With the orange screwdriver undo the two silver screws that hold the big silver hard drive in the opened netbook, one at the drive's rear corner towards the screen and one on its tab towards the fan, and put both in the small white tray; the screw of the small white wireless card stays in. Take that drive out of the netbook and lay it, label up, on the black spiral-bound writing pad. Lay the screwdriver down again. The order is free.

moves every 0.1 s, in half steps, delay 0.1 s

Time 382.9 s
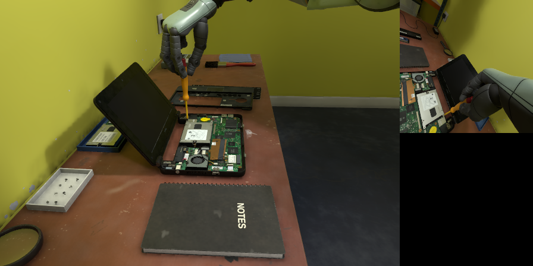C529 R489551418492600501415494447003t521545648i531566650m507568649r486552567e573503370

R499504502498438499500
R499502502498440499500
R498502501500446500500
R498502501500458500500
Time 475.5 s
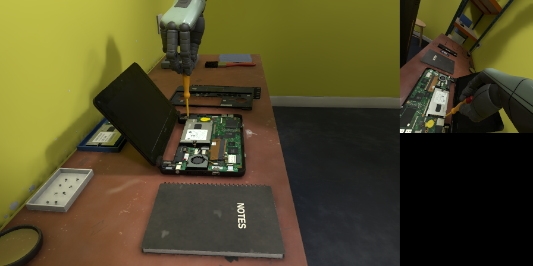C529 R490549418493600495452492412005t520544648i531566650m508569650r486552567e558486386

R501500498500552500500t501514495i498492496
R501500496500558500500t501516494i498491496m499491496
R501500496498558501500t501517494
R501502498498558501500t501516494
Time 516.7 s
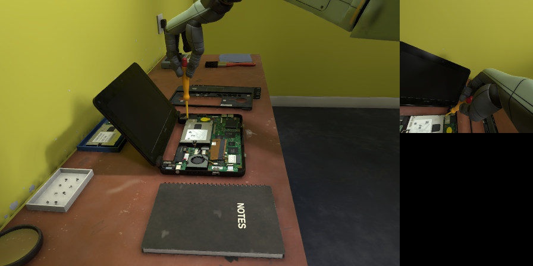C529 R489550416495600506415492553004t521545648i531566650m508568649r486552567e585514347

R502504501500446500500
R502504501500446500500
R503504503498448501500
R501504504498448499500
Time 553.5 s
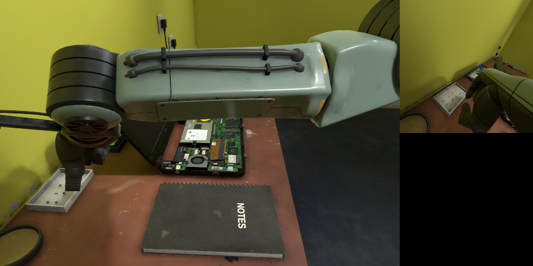C529 R446574345469595504481490598005t522539628i524573631m508552589r487548579e557518324

R607490482498508501500
R612494487496510499500
R610496494496512499500
R598498512497512497500
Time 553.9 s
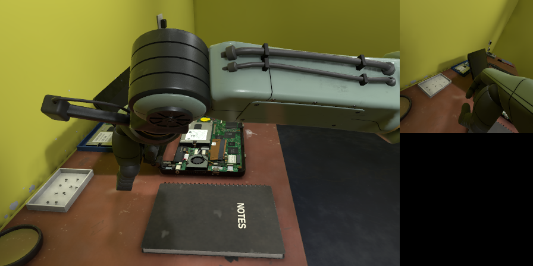C529 R470571342469595504488492599005t522539628i524573631m508552589r487548579e578527324

R580500537496512493500
R558502565496512491500
R538506591497512488500
R526506609496512486500
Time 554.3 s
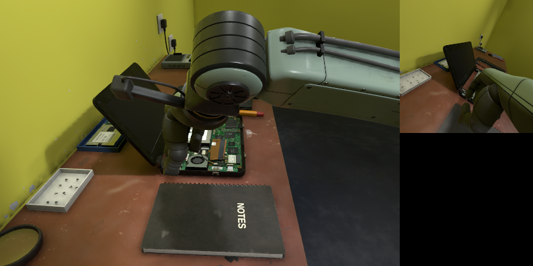C529 R486572352473596503496495600005t522539628i524573631m508552589r487548579e591530327

R520504615496512486500
R518506617498512486500
R520506617498512486500
R518506615499510488500
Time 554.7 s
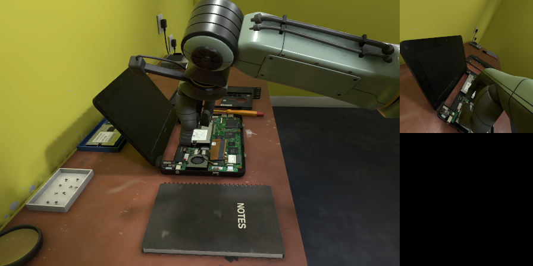C529 R491573377484599502504499600005t522539628i524573631m508552589r487548579e588530332

R515508612499510488500
R508510603499510488500
R499512591499506490500
R490518579501504489500
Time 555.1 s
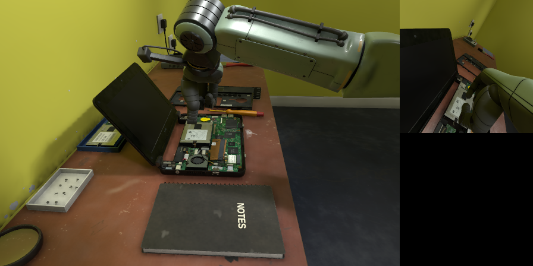C529 R494575401493600500511501599005t522539628i524573631m508552589r487548579e580527339

R484520566502502491500
R481522555500500494500
R484522541501500496500
R489520528
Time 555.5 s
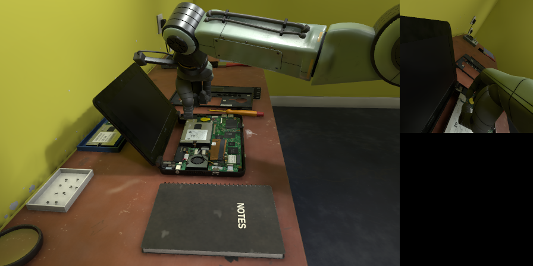C529 R491580414499600499512501599005t522539628i524573631m508552589r487548579e571523346

R495518514502500499500
R497512505
R500508500
R500504500
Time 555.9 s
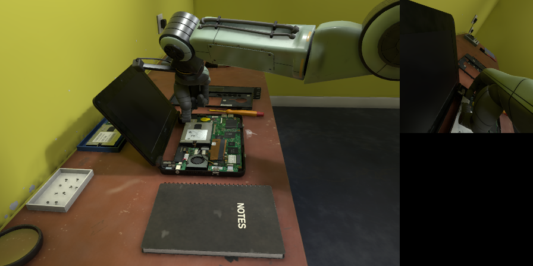C529 R489584417500600500512500599005t522539628i524573631m508552589r487548579e568522348

hold
hold
R499504498
R499508498
R500510500
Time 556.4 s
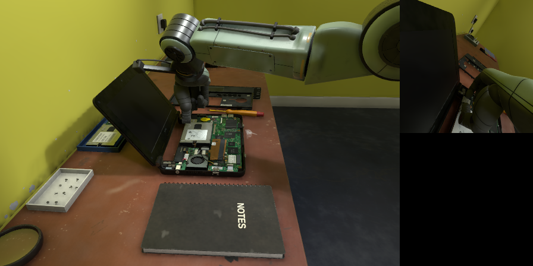C529 R489584417500600500512500599005t522539628i524573631m508552589r487548579e568522348

R500508500
R500504500
R500502500
hold
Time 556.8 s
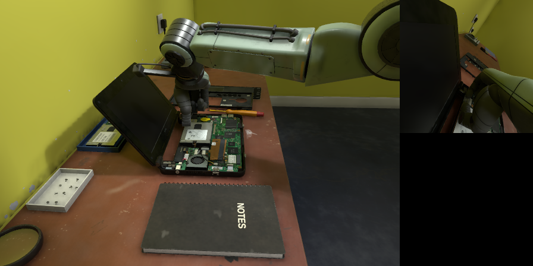C529 R489586417500600500512500599005t522539628i524573631m508552589r487548579e567522348

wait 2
Rt500502500i500498500
Rt500505500i500495500
hold
Rt500504500i500495500
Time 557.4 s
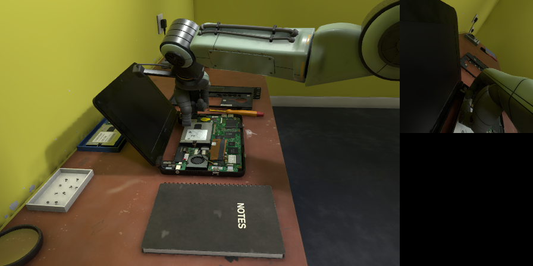C529 R489586417500600500512500599000t522542628i524570631m508552589r487548579e567522348

Rt500503500i500495500
Rt500503500i500495500
Rt500503500i500495500
Rt500504500i500497500
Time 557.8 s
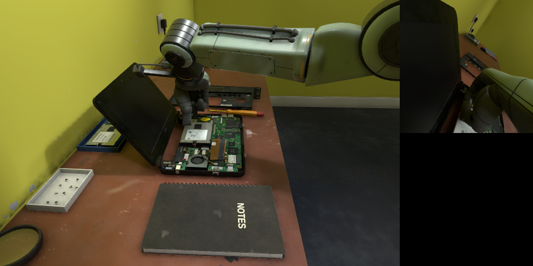C529 R489586417500600500512500599000t522546629i525565631m508552589r487548579e567522348

Rt500504500i500499499
Rt501500499i501498498
R500500500t501502498i501495497m500500497r500500497
Ri501496498m500500496r500500496
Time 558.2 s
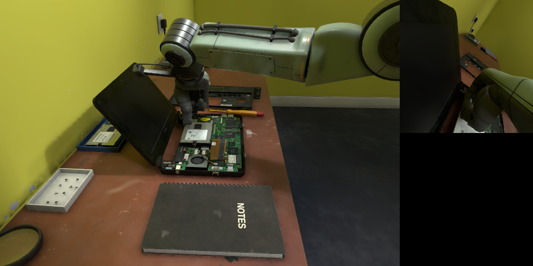C529 R489586417500600500512500599000t522548628i525564631m508552589r487548579e567522348

hold
Ri500497499m500500496r500500497
R500496500m500500496r500500497
R500494500m500500496r500500497
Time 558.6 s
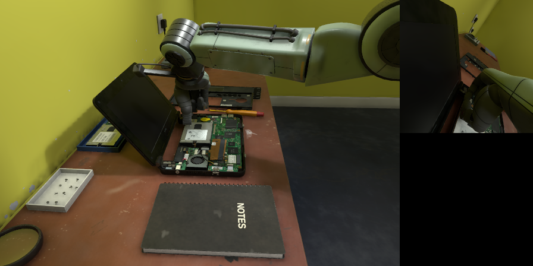C529 R489586417500600500512500599000t522548628i525563630m508552584r487548575e567522348

R499490498m500500496r500501497
R499486498
R502484499t501503498i501497498m500501497r500501498
R502484501
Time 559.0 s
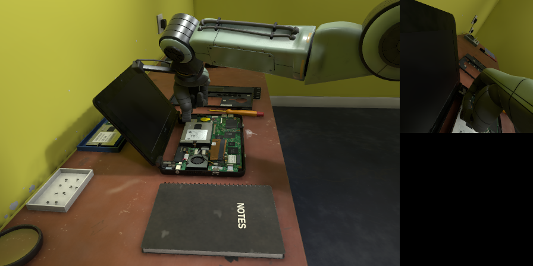C529 R489584417499600500512500599000t522547628i525562630m508553579r487549571e568522348

R502486501r500501498
R502488499
hold
hold
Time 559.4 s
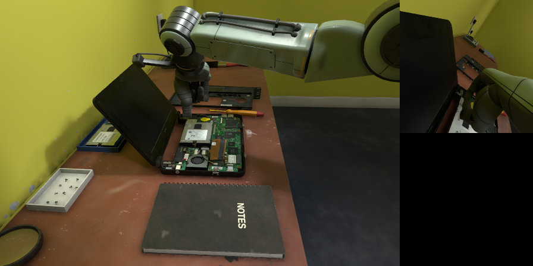C529 R490581417500600500512500599000t523547628i526562630m508554578r487550569e568522348

hold
R502496493
R507492486501500502500
R514486474501500504500
R517480461500500506500
